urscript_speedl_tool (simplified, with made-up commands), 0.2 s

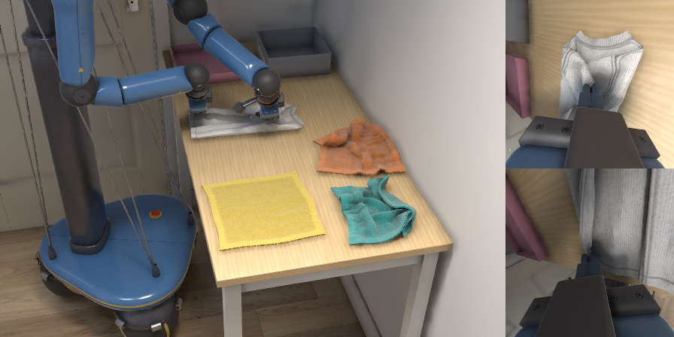R -177 1067 1738, -9 83 55, 13 56 -82, 4. L 45 1062 1698, 4 82 57, 17 56 -81, 3. Base. Camera 1093, 0 60 80, 100 0 0

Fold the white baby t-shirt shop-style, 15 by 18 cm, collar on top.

right: speedl(in_tool([0.000, 0.000, 0.000, 0.00, 0.00, 0.00]), a=5)
right: rq_move(193)
left: speedl(in_tool([0.000, 0.000, 0.000, 0.00, 0.00, 0.00]), a=5)
left: rq_move(196)
set_base([0.000, 0.000, 0.00])
